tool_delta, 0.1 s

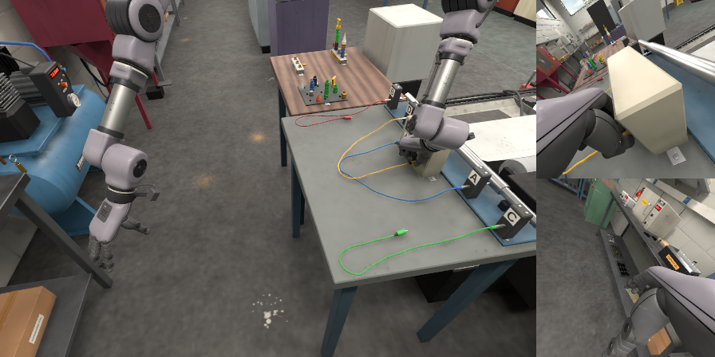R -390 598 382, 0 100 0, -57 0 -82, 96, tips 15 -12 123, 26 105 124, 5 106 125, -16 106 122, -40 102 103. L 444 648 707, 11 99 3, 23 0 -97, 7, tips 14 -36 124, 21 -58 126, 5 -59 124, -12 -43 56, -28 -40 51. Base. Camera 702, -4 70 71, 100 6 0

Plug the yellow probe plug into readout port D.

R502499501500500500500 L512504500500503501493t507467483i498521491m500516492r500500500l500500500 B500500500
